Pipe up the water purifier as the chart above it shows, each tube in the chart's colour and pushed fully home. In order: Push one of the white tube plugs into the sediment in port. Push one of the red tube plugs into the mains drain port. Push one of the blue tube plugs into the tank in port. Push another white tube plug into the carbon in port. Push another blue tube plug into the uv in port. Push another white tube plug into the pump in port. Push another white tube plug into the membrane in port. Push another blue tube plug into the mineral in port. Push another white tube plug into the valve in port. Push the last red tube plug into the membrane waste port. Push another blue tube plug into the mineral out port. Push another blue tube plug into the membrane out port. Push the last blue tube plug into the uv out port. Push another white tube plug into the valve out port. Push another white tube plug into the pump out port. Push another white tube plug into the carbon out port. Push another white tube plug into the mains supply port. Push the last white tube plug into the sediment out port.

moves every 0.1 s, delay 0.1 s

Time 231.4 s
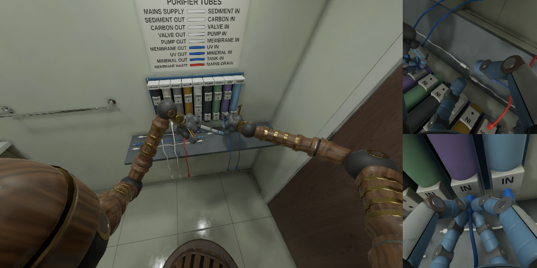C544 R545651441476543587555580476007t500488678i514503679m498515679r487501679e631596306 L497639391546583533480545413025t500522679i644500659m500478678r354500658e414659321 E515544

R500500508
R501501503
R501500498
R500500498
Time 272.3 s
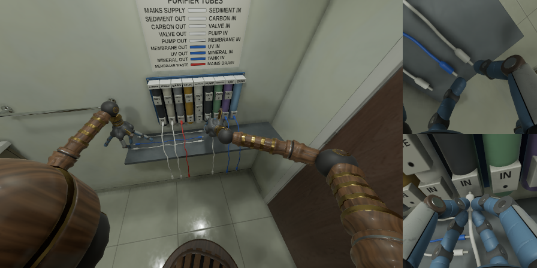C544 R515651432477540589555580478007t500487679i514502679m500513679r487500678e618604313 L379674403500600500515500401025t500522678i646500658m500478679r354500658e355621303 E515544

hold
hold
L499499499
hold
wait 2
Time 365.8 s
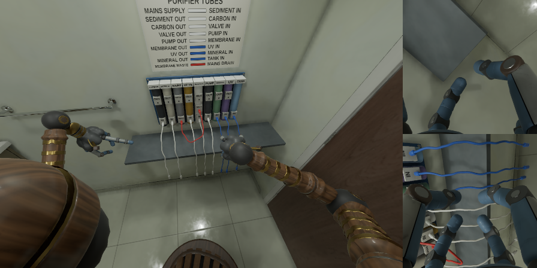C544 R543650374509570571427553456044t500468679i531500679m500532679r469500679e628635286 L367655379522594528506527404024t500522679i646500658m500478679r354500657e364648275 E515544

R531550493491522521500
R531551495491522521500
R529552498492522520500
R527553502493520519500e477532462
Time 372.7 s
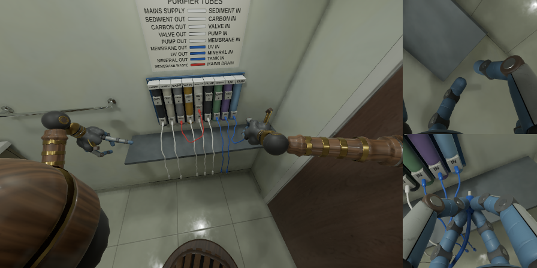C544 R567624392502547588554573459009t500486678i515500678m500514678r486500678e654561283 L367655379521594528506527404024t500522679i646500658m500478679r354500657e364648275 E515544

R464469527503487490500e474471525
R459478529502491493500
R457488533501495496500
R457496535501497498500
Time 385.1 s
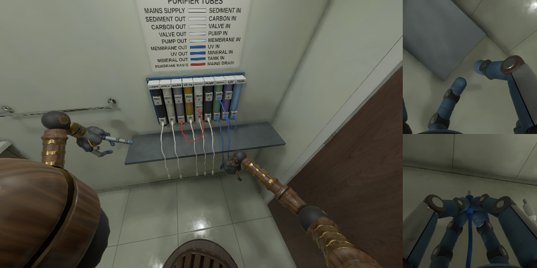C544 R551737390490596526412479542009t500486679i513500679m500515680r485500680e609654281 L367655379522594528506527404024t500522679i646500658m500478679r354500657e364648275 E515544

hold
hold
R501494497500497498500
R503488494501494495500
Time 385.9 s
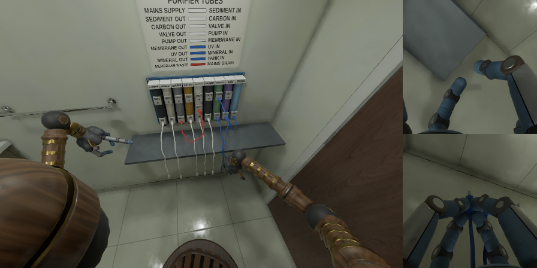C544 R553727385499596529404492525008t500487679i513500679m500515680r485500680e614650281 L367655379522594528506527404024t500522679i646500658m500478679r354500657e364648274 E515544

R508455480504476480500
R508454481504475480500
R508454484504475479500
R507454487504475479500e520457521
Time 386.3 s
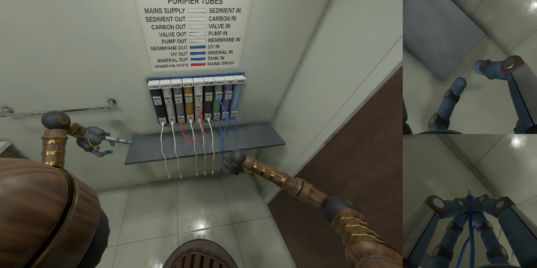C544 R557705377518590540405526484008t500487679i513500679m500515680r485500679e628634286 L367655379522594528506527404024t500522679i646500658m500478679r354500657e364648275 E515544

R505455491504475479500
R505455495504475479500
R505456498504475479500
R505456500505475479500
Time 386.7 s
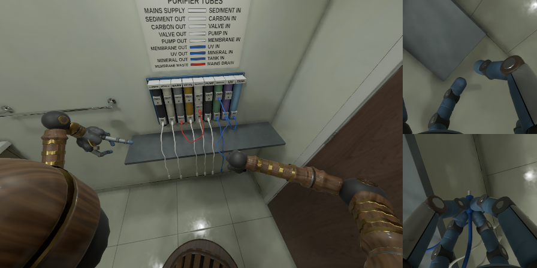C544 R559687375526581553426552457008t500487679i513500679m500515680r485500680e634619293 L367655379522594528506527404024t500522679i646500658m500478679r354500657e364648275 E515544

R504457501505475479500
R504457501504475479500
R503457502504475480500
R502456503505475480500
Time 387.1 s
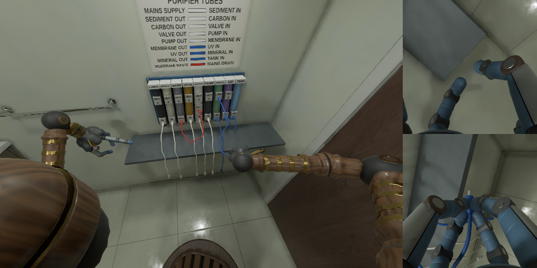C544 R561667376526568569468573440008t500487679i513500679m500515680r485500680e639596299 L367655379522594528506527404024t500522679i646500658m500478679r354500657e364648274 E515544

R500455505505476480500
R496453509504476481500
R490451513504476481500
R485449516505477481500e490435502
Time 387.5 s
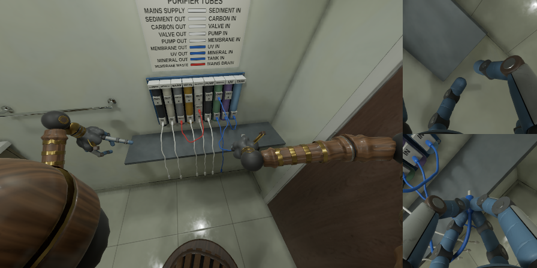C544 R559647380517556581515580442008t500487679i513500679m500515680r485500680e641569301 L367655379522594528506527404024t500522679i646500658m500478679r354500657e364648275 E515544

R482448519505478482500
R478448520504478483500e488443495
R474451521503480485500e493466495
R470457521503483487500e496491500
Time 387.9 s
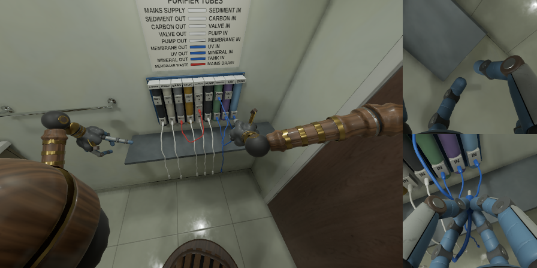C544 R550624390502548588555573459008t500487679i513500679m500515680r485500680e636541301 L367655379522594528506527404024t500522679i646500658m500478679r354500657e364648275 E515544

R465466521503486490500e488497509
R458475521503489492500e481507519
R450483522502493495500e471513529
R446491522501496497500
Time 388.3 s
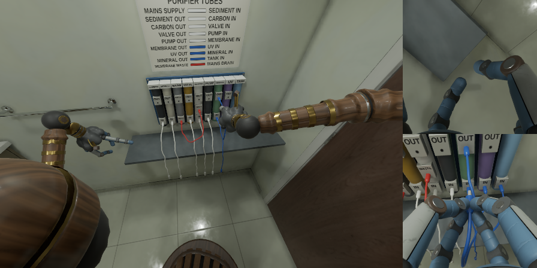C544 R532610400492546589572564473008t500487679i513500679m500515680r485500680e630538305 L367655379521594528506527404024t500522679i646500658m500478679r354500657e364648275 E515544

R447496524501497498500
R452500526
R461502528501499500500
R469503528
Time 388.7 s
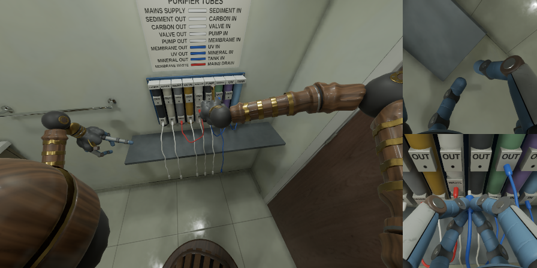C544 R507609414490545589575562477008t500487679i513500679m500515680r485500680e608542321 L367655379521594528506527404024t500522679i646500658m500478679r354500657e365648274 E515544

R479503525
R488503521
R495502514
R499501508
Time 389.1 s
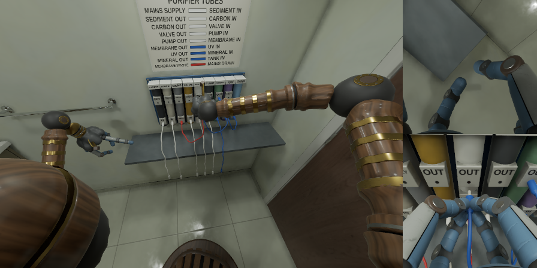C544 R500611424490545589575562477008t500487679i513500679m500515680r485500680e600545325 L367655379521594528506527404024t500522679i646500658m500478679r354500657e365648274 E515544

hold
hold
hold
hold
R501499499
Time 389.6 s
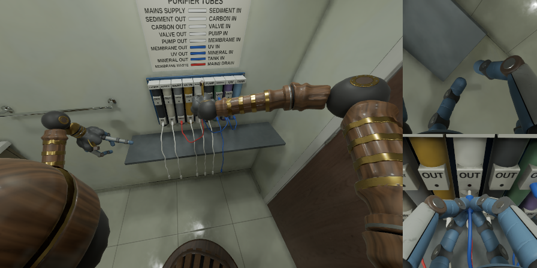C544 R500611425490545589575562477008t500487679i513500679m500515680r485500680e599546326 L367655379522594528506527404024t500522679i646500658m500478679r354500657e364648274 E515544

hold
R501499499
R502499499
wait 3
R500498500
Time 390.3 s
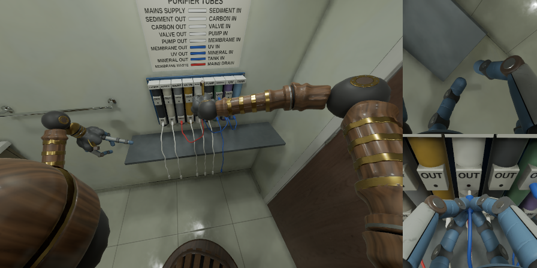C544 R500611426490545589575562477008t500487679i513500679m500515680r485500680e599546326 L367655379522594528506527404024t500522679i646500658m500478679r354500657e364648274 E515544

R500498502499500500500
R499497504498500500500
R499497506
R499498506
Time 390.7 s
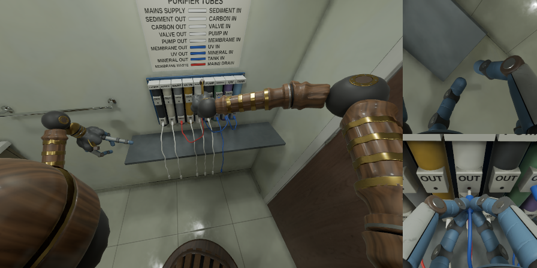C544 R499610428490546588575562476008t500487679i513500679m500515680r485500680e598546326 L367655379522594528506527404024t500522679i646500658m500478679r354500657e364648274 E515544

R500499505
R500499504
R500499502
hold
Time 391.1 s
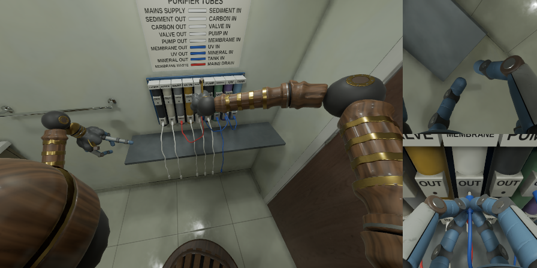C544 R499610430490547588575562476008t500487679i513500679m500515680r485500680e597546327 L367655379522594528506527404024t500522679i646500658m500478679r354500657e364648274 E515544

hold
R500499505500500500500
R499498510
R499498513
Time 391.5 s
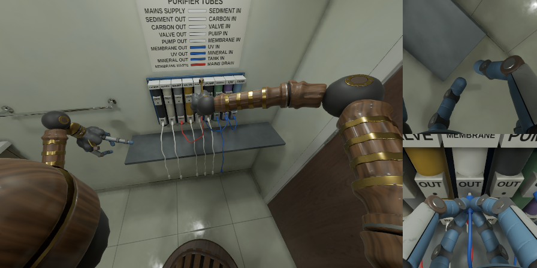C544 R499610431490547588575561476008t500487679i513500679m500515680r485500680e596546327 L367655379522594528506527404024t500522679i646500658m500478679r354500657e364648275 E515544

R499499514
R499499517
R499499517
R500499512
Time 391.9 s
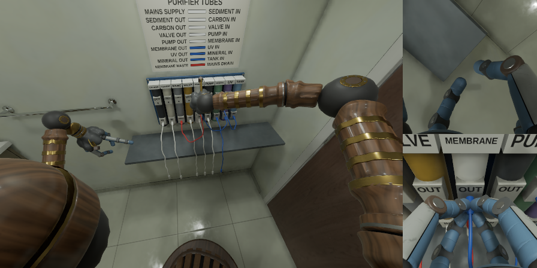C544 R498611435490548587575561475008t500489678i512502679m499516680r485501680e594547329 L367655380521594528506527404024t500522679i646500658m500478679r354500657e364648276 E515544

R501499508
R502499502
R502499497
R501498497
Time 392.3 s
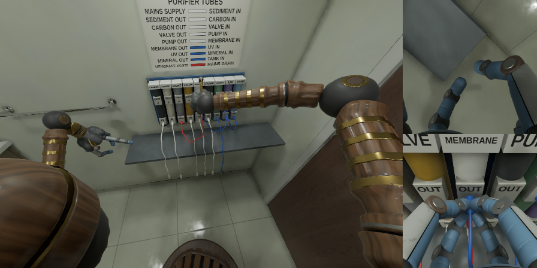C544 R499611433490547588575561475008t500488678i513501679m499516680r485501680e595547328 L367655380522594528506527404024t500522679i646500658m500478679r354500657e364648275 E515544

R501498497
hold
hold
hold
